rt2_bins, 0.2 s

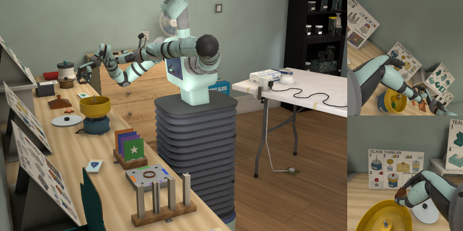R 536 -147 256, 25 60 -76, 93 -38 1, 16, tips 14 19 104, 13 60 106, 6 37 55. L 432 83 413, 28 -96 -5, -90 -28 33, 81, tips 13 10 103, 18 -89 104, 3 -89 105. Base. Camera 923 1859 783, -38 -86 -34, -91 41 -2

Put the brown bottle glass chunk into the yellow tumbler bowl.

0 124 128 121 107 133 145 250 128 128 128 128 128 128 128 128 128 128 128 128 128 128 128 0 128 128 128 128 128 128 128 128 128 128 128 128
